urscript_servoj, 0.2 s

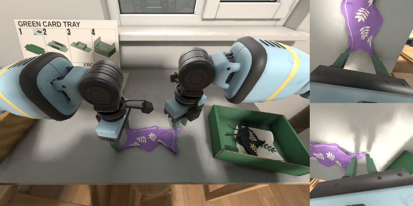R joints 134 29 -93 110 96 -89 51, 470 -85 811, 0 0 -100, 51 -86 0, 26. L joints 127 32 -86 120 93 -95 -10, 430 105 801, -1 2 -100, -99 14 1, 69. Torso joints 247. Base. Head 0 46. Camera 242 0 1148, 70 0 -72, 0 -100 0
servoj([2.3424, 0.4984, -1.6169, 1.9276, 1.6835, -1.5473, 0.8842]) # right
rq_move(194) # right
servoj([2.2157, 0.5651, -1.4948, 2.0910, 1.6189, -1.6618, -0.1831]) # left
rq_move(96) # left
set_torso([0.247])
set_base([0.000, 0.000, 0.0000])
set_head([-0.0009, 0.7986])

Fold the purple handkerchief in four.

servoj([2.3189, 0.4897, -1.6326, 1.9340, 1.6558, -1.5283, 0.9444]) # right
rq_move(205) # right
servoj([2.1971, 0.5794, -1.4975, 2.1111, 1.5861, -1.6351, -0.1882]) # left
set_base([0.000, 0.000, 0.0006])
